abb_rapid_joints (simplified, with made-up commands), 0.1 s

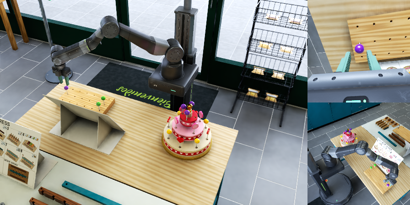R joints 51 68 41 0 71 -51, 450 -594 134, 1 0 -100, 1 100 0, 40. Torso joints 531. Base. Camera 1646 633 1346, -68 -33 -65, -43 90 -1
MoveAbsJ [51.5,67.6,40.9,0.2,71.1,-51.0], v10, fine, tool0;
g_MoveTo 39.7;
Set_torso [530.6];
Set_base [0.0,0.0,0.0];

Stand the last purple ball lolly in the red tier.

MoveAbsJ [51.4,67.4,41.3,0.2,71.0,-50.9], v20, fine, tool0;
Set_base [0.0,-0.1,0.0];
